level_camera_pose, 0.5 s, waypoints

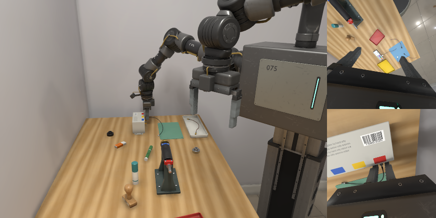R -100 582 1393, -1 99 12, -8 -12 99, 19. L 127 248 598, 0 100 0, 71 0 -71, 110. Base. Camera 635, 0 36 93, 100 0 0
R475645598499599512492488599019 L532562400500600500571500429110 B500500500

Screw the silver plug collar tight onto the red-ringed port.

R475646598496589545493455589009
